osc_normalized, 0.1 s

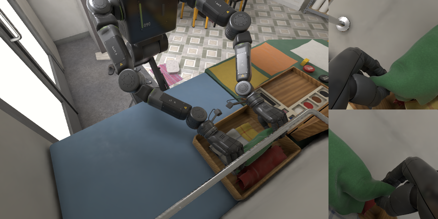R 787 -65 77, 74 0 -67, 66 19 73, 0, tips 16 39 124, 21 53 126, 3 54 125, -13 47 122, -28 49 109. L 786 135 82, 75 0 -67, -65 18 -73, 0, tips 16 -41 123, 21 -56 125, 4 -55 124, -13 -51 122, -28 -53 109. Base. Camera 793 -368 663, -50 29 -82, 52 85 -2

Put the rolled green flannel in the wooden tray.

[-0.027, 0.000, -0.025, 0.000, 0.000, 0.000, 1.00, 0.000, 0.000, 0.000, 0.000, 0.000, 0.000, 0.000, 0.000, 0.000, 0.000, 0.000, 0.000, 0.000, 0.000, 0.000, -0.023, -0.001, -0.022, 0.000, 0.000, 0.000, 0.99, 0.000, 0.000, 0.000, 0.000, 0.000, 0.000, 0.000, 0.000, 0.000, 0.000, 0.000, 0.000, 0.000, 0.000, 0.000, 0.000, 0.000, 0.000]
